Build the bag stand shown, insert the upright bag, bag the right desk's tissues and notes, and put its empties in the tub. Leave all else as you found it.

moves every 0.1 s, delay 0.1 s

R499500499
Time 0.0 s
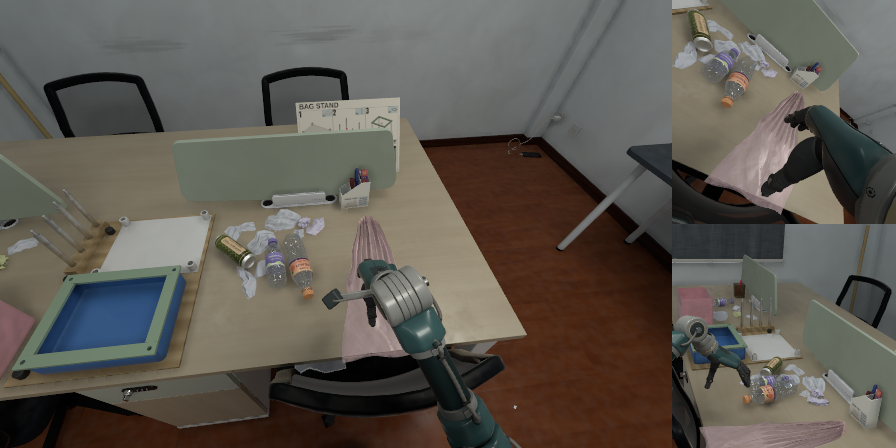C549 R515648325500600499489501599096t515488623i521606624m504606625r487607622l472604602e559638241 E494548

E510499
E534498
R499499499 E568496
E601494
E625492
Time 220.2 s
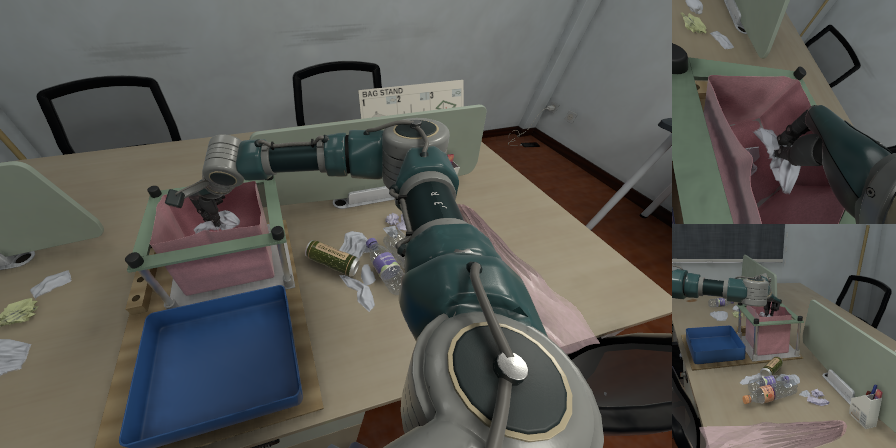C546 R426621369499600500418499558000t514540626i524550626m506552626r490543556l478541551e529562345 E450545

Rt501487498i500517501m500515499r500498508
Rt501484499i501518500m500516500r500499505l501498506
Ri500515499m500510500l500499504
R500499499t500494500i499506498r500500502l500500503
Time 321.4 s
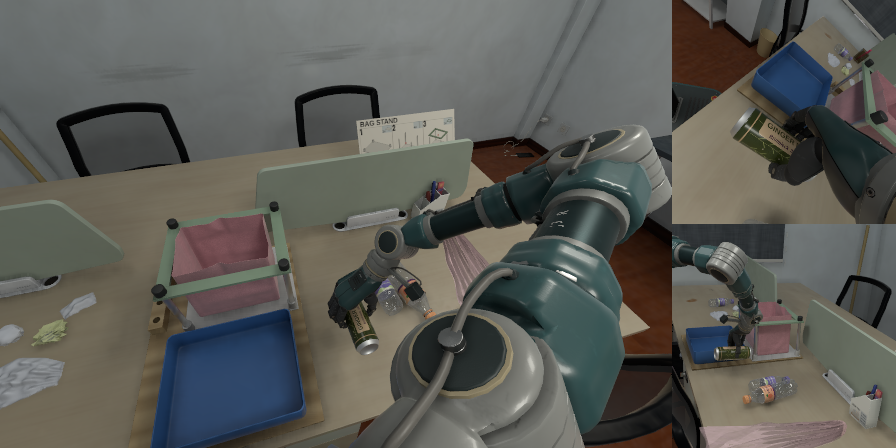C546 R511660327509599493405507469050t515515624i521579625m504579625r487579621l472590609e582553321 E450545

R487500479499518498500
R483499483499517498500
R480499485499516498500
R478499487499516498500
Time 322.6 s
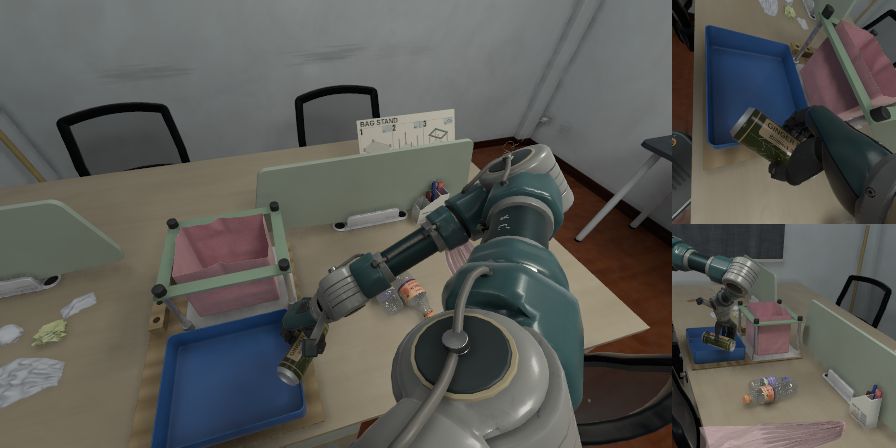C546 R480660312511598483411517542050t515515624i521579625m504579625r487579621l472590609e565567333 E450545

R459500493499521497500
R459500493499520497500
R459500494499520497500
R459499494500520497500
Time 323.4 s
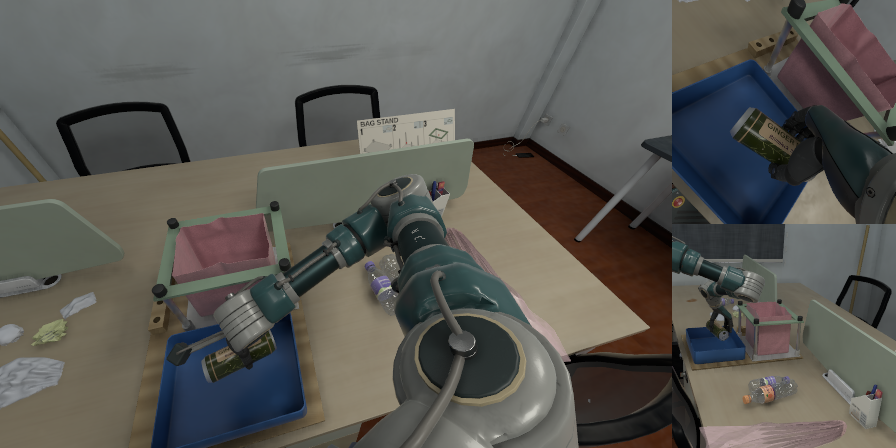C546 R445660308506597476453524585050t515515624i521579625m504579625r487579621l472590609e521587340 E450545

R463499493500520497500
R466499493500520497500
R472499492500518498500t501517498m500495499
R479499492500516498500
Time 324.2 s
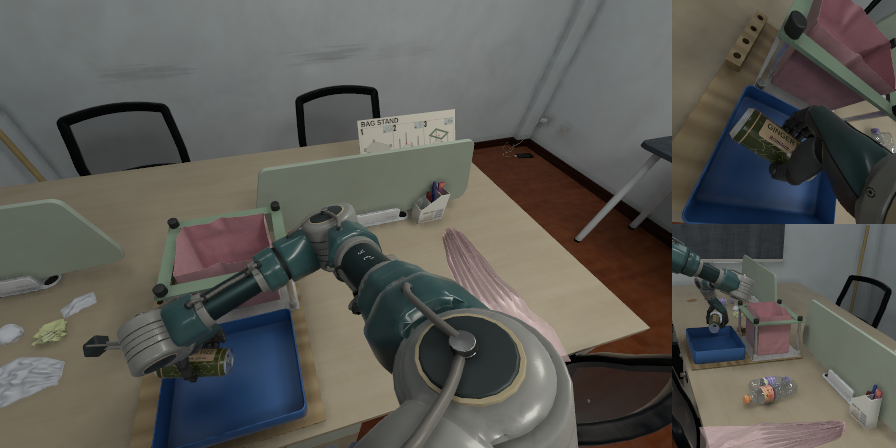C546 R426660303501596473496527596050t514515624i521579625m504579625r488579622l472590609e498595332 E450545

R500533497e497512492
R500535499e498511493
R500530499e499510493
R501523499e500509494
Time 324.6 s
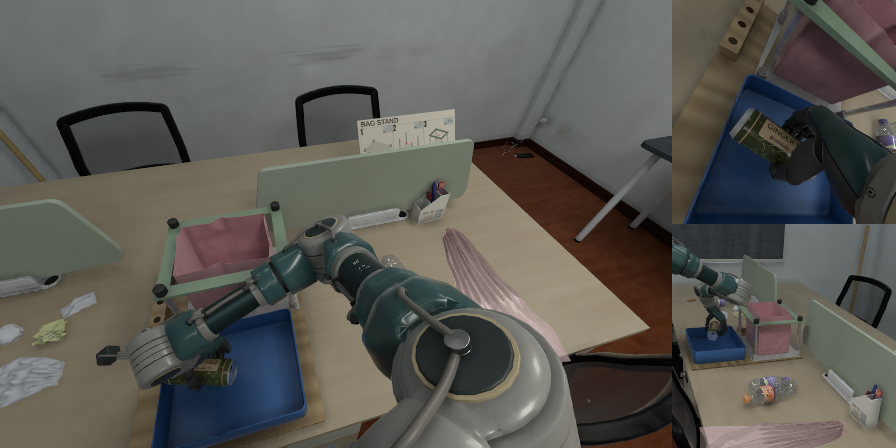C546 R426672302500596473501527596050t514515624i521579625m504579625r488579622l472590609e497599329 E450545

R500516499
R500513498t502518497i499491499
R500508499
hold
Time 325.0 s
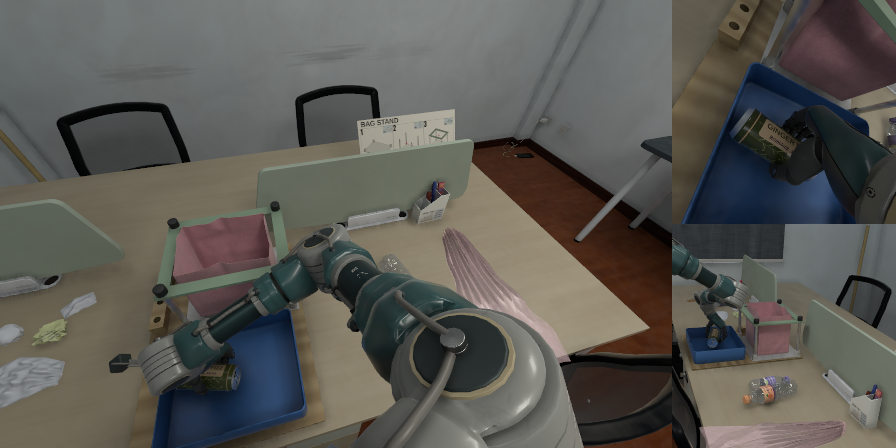C546 R426680303500596473501527596050t514515624i521579625m504579625r488579622l472590609e496603327 E450545

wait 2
Rt500511499i500494500m500497500r500498500
Rt500503500i500499500m500499500r500499500
Rt500499500i500501500m500501500r500501500l500501500
Rt500499500i500501500m500501500r500502500l500502499
Rt500499500i500502500m500502500r500503500
Rt500498500i500502500m500503500r500503500l500504499
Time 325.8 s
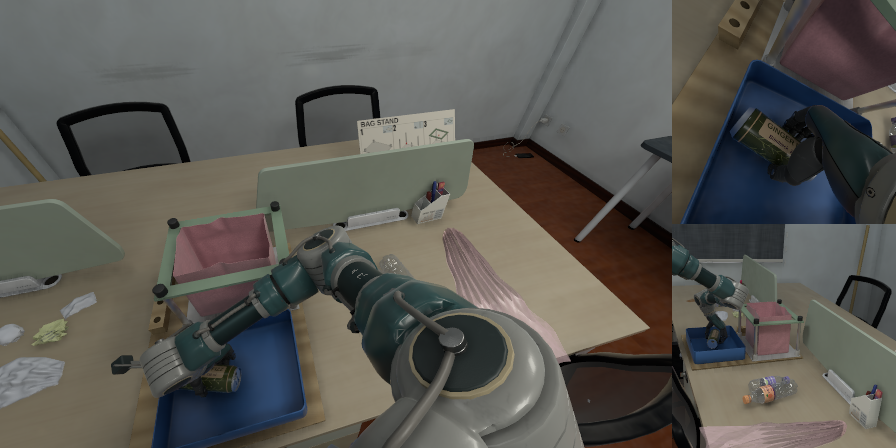C546 R426681303500596473501527596054t516512624i520581625m504581625r488580622l473590609e497603327 E450545

Rt500493500i500507500m500507500r500507500l500507497
Rl499507497
Ri500504500r500505500l500503499
Rl500499501
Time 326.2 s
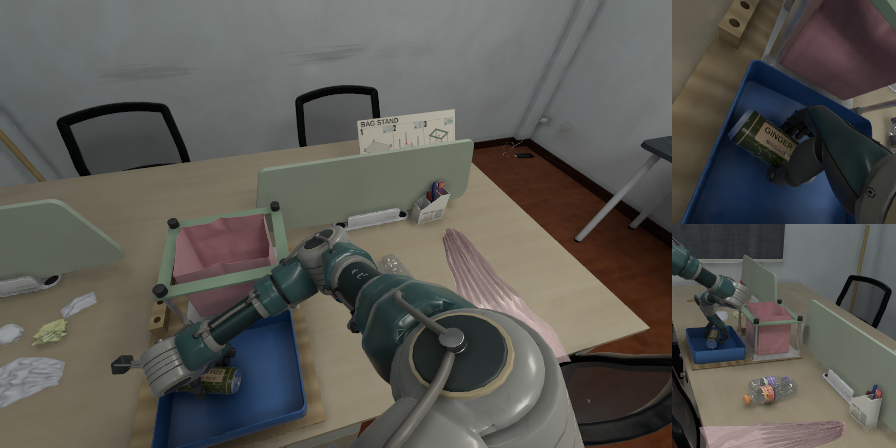C546 R426681303500596473501527596066t515507624i521588625m503587625r488587622l472596606e497603327 E450545

Rl500497501
Rl500496502
Rl500497501
Rl500497501
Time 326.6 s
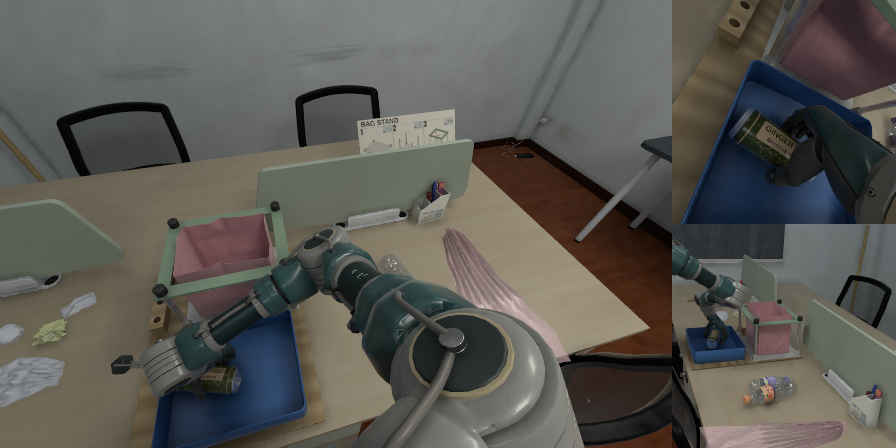C546 R426681303500596473501527596068t516505624i521588625m503588625r488588622l472593608e497603327 E450545

hold
hold
R500494500
R500485503
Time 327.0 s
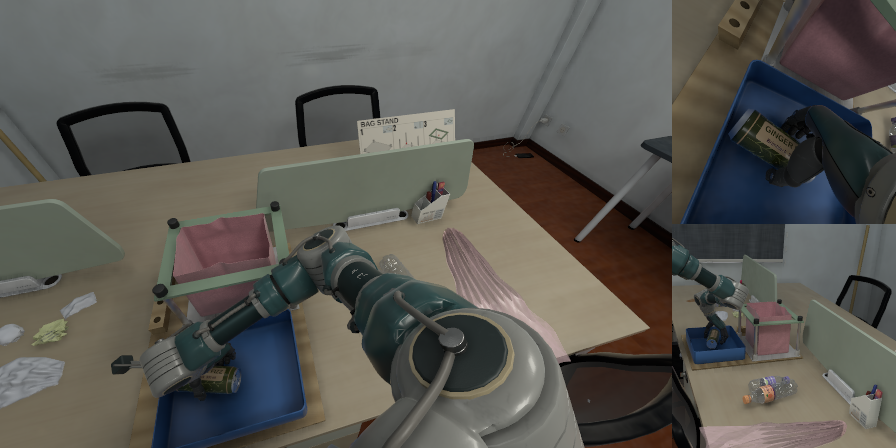C546 R426681303500596473501527596068t516505624i521588625m503588625r488588622l472590609e497603327 E450545

R500475505
R500469504
R502464503500499500500e503482512
R505461501500498500500t499501500m501499500l500498501
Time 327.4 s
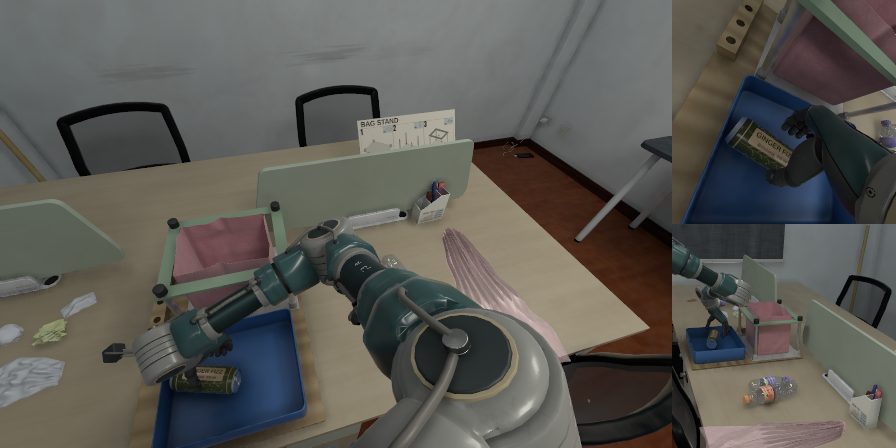C546 R426671304500596473501527596068t516505624i521588625m503588625r488588622l472590609e498600329 E450545

R514466503500494500500t499505500i500495500m501495500r500496500l500495501
R525477505500489500500m500495500
R536489508500485500500t500501500i501500500m499500500r500496500l500497500
R542495510501482501500t501506500i500498500m500499500
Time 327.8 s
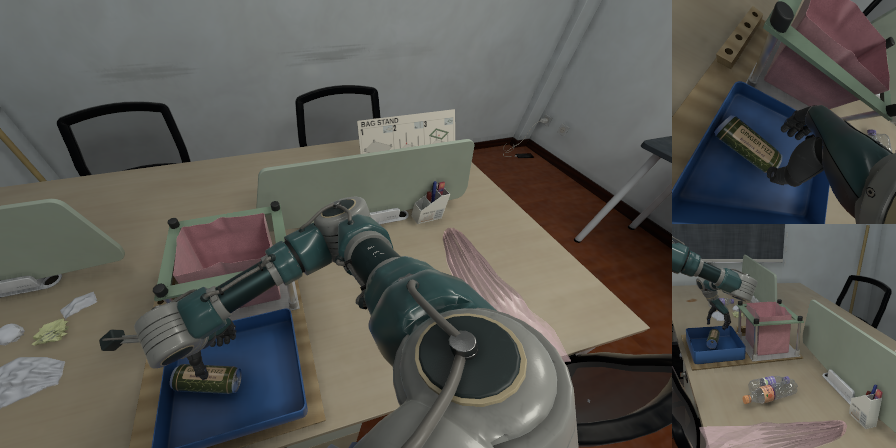C546 R433659307503596473490527596060t515509624i521584625m504584625r488585622l472585610e504593335 E450545

R546499511501480501500t501500500i501500500e553482513
R547499510501479500500t500506500i500496500m500497500e555480510
R547499510500479500500t500499500i500499500m500499500e556477506
R546499510500480500500
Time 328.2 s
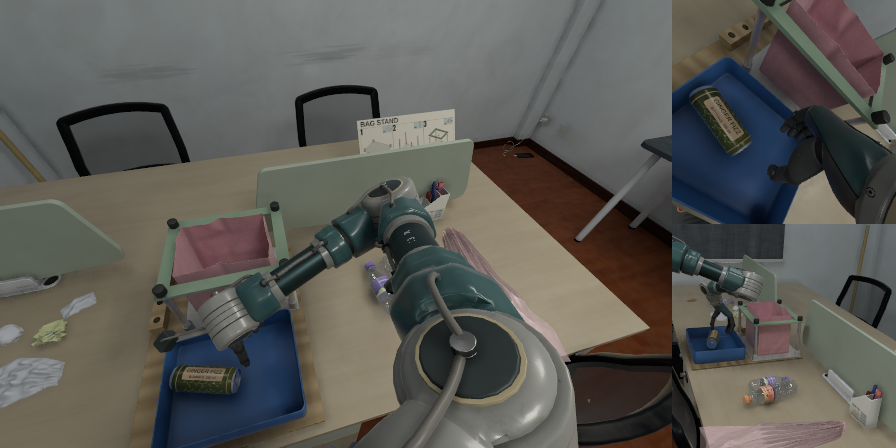C546 R451658311509597476464526589055t515512624i521583625m504583625r488584622l472585609e524586340 E450545

R547499511500480501500
R547499511501480501500
R547498511501480501500
R547498510501480500500
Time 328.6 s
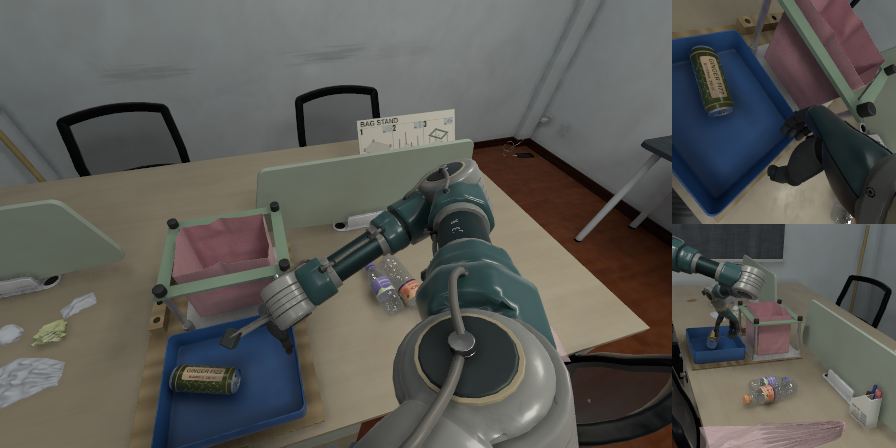C546 R470658316514597480440525576057t515511624i521583625m504583625r488584622l472585609e547577339 E450545

R547499510500480500500
R547499511500479500500
R547499511501479501500
R547499511501480501500
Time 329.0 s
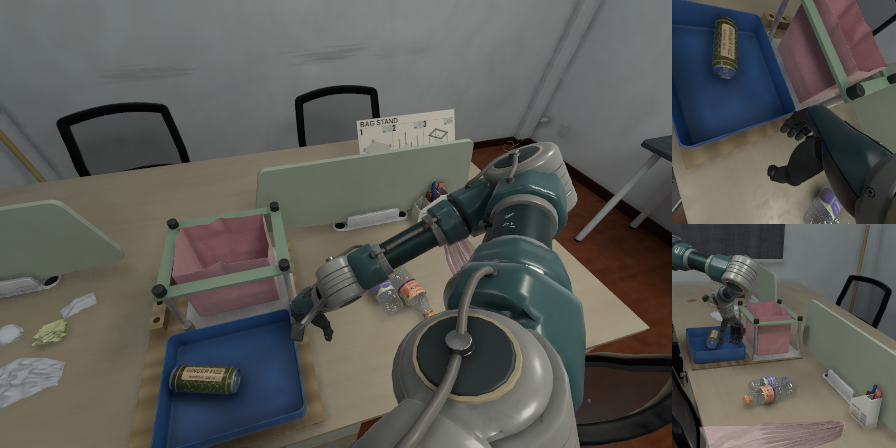C546 R489658321519597485420525555057t515511624i521583625m504583625r488584622l472585609e568565332 E450545

R547499510500480500500
R547499511500480500500
R545499510501480500500e523475475
R543499510501481501500e514474481
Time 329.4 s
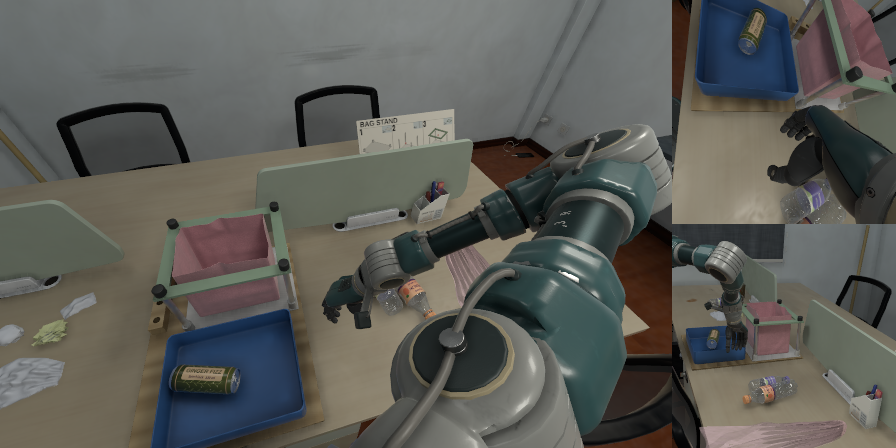C546 R509658326522597491408524531057t515511624i521583625m504583625r488584622l472585609e582553321 E450545

R539499509501482501500e508473487
R537500509501484500500e504476491
R534500508501485500500e505486490
R536500508500484499500e513496483
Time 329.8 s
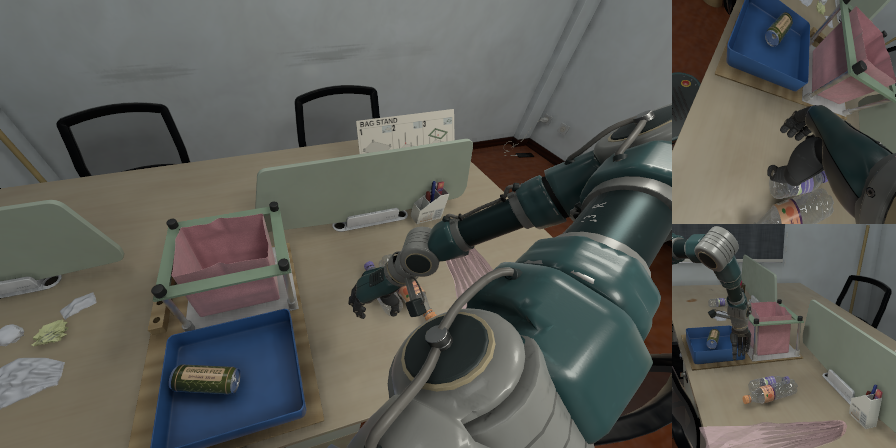C546 R525657331522597497403522509057t515511624i521583625m504583625r488584622l472585609e587543314 E450545

R540499508500482500500e517503478
R544498509500480501500e518506476
R546499509500479501500e516507478
R545500510501479500500
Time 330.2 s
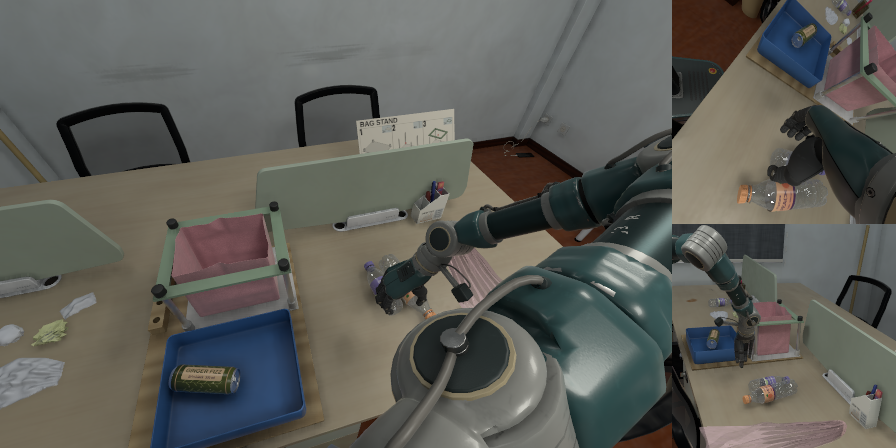C546 R542657335522598503404522484057t515511624i521583625m504583625r488584622l472585609e592542306 E450545

R542501510501480500500
R537505509500483500500
R530510507500487500500
R520513505500491500500
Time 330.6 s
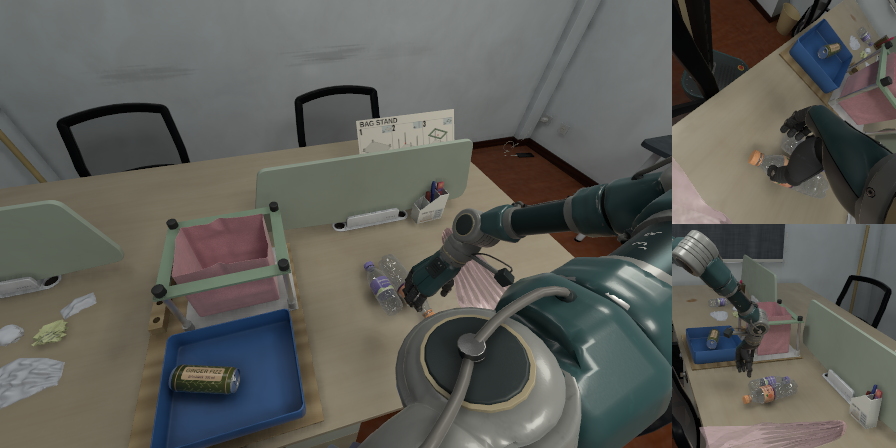C546 R558658339519598508410521461057t515511624i521583625m504583625r488584622l472585609e596545300 E450545

R510512502500495499500
R502509500
hold
hold
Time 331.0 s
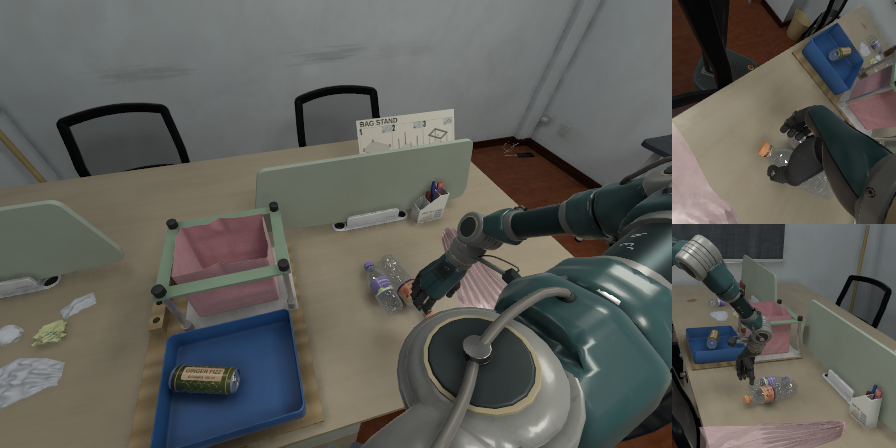C546 R562663340519598510413521455057t515511624i521583625m504583625r488584622l472585609e595548302 E450545

R500499499
hold
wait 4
R498500500
hold
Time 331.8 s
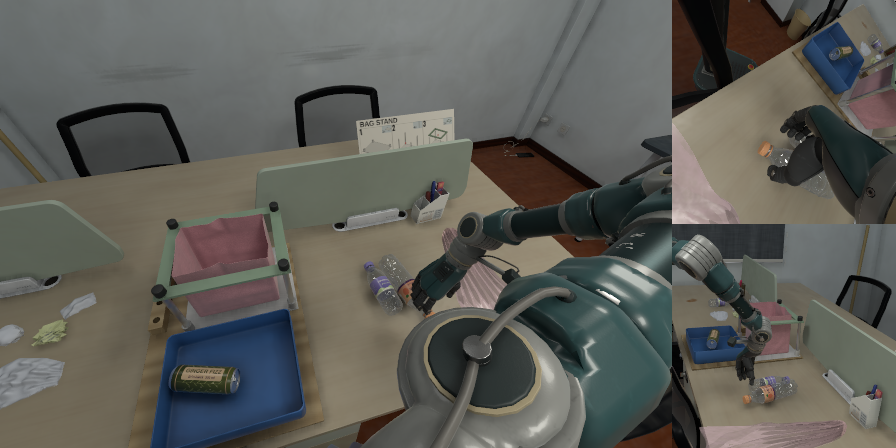C546 R562663340519598510413521455057t515511624i521583625m504583625r488584622l472585609e595548302 E450545

hold
hold
R499509499
R498519499
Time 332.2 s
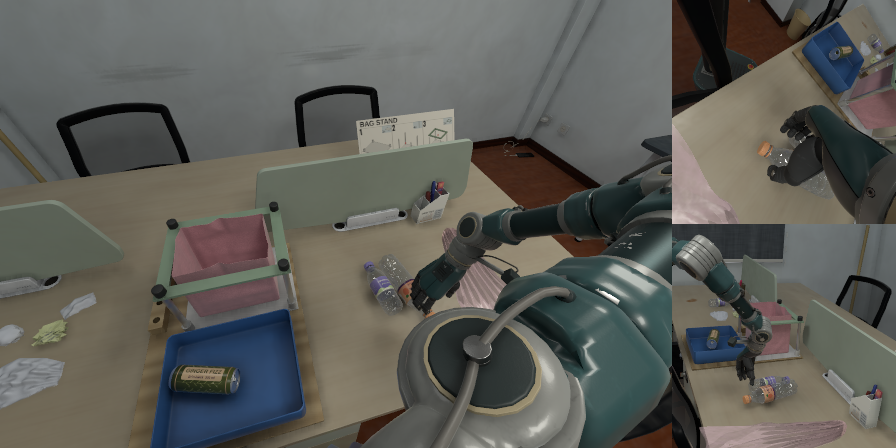C546 R562664340519598510413521455057t515511624i521583625m504583625r488584622l472585609e595549303 E450545

R498528500500500501500
R498531501
R499528500
R499523499
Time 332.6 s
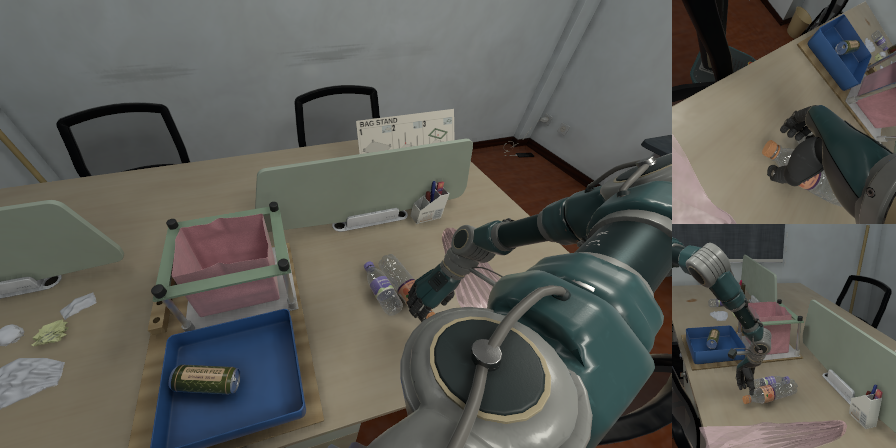C546 R562675340518598509413520455057t515511624i521583625m504583625r488584622l472585609e592554308 E450545

R499518498
R499515499
R499509499
hold
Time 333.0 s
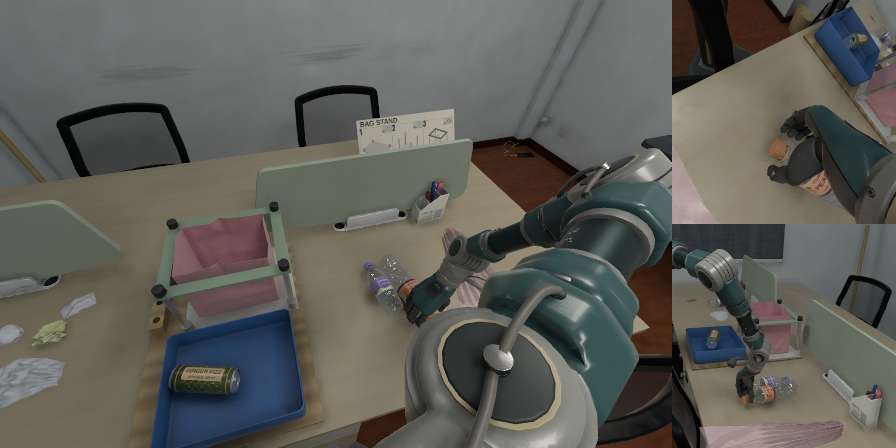C546 R562682340518598510413521455057t515511624i521583625m504583625r488584622l472585609e588558314 E450545

hold
Rt500503500i500497500m500497500r499497500l500498500
Rt500505500i500495500m500495500r499495500l500496500
R500499499i500495500m500495500r500495500l500496500
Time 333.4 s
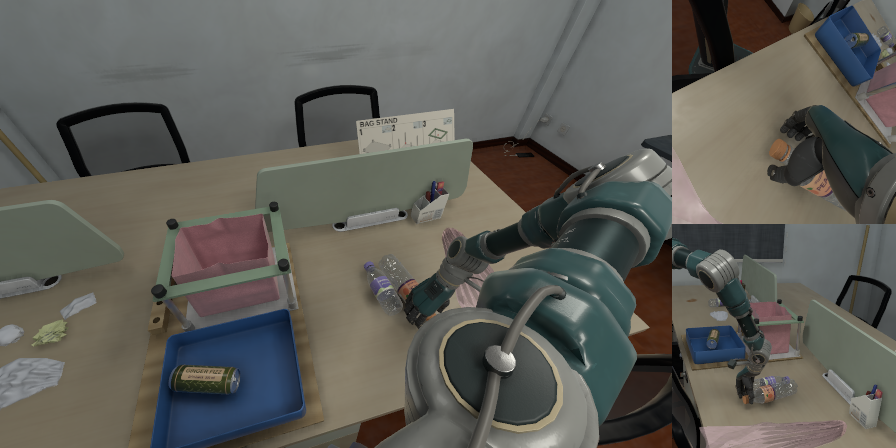C546 R562683341518598510413521455054t515512624i521581625m504581625r487582622l472584609e587558315 E450545

Rt500504500i500495500m500495500r500495500l500496500
Rt500504500i500495500m500495500r500495500l500496500
Rt500504500i500495500m500495500r500495500l500496500
Rt500504500i500495500m500495500r500494500l500496500
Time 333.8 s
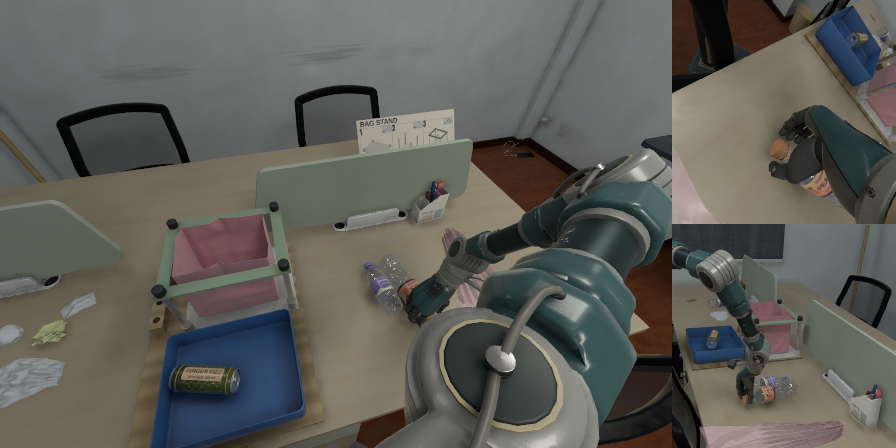C546 R562683340518598510413520455042t515517624i521575625m504575625r487576622l472578609e587558315 E450545

Rt500504500i500495500m500495500r500494500l500496500
Rt500504500i500495500m500495500r500494500l500496500
Rt500504500i500495500m500495500r500494500l500496500
Rt500504500i500495500m500495500r500494500l500495500
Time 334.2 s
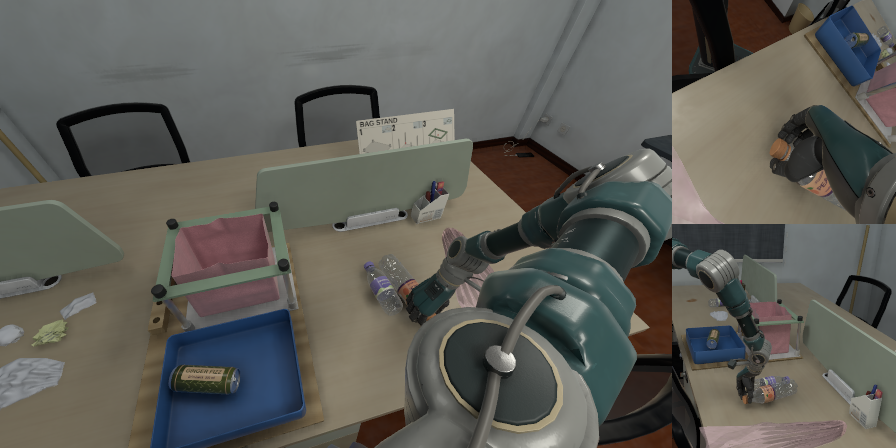C546 R562683341518598510413520455032t515522624i521569626m504569625r487569622l472574609e587558315 E450545

Rt499505500i500494500m500495500r500499500l500495500
Rt499500500i500499500m500495500l500495500
Rm500495500l500495500
Rm500495500l500494500
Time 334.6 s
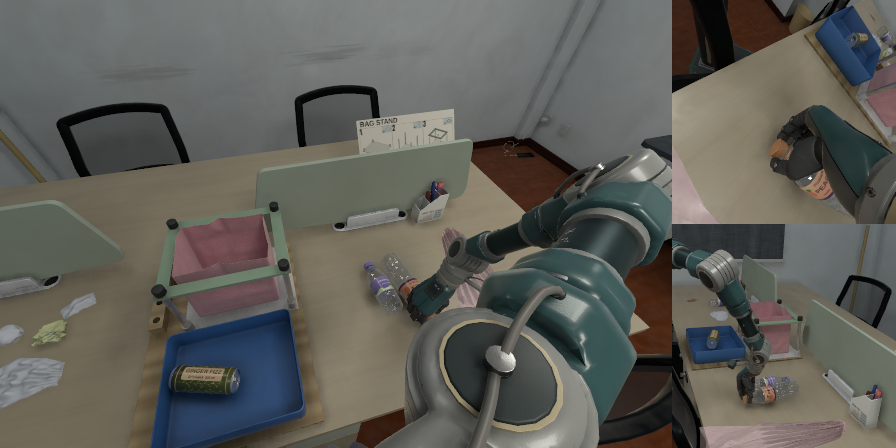C546 R562683341518598510413520455027t515522625i521566626m504563626r487567622l472568610e587558315 E450545

Rt500506499i500497499m500499499r500498499l500493500
Rt501513498i500493499m500499499
Rt501520495i500491497m500498498r500497499l501498500
R499498499t501521495i500490497m500496498l501498499
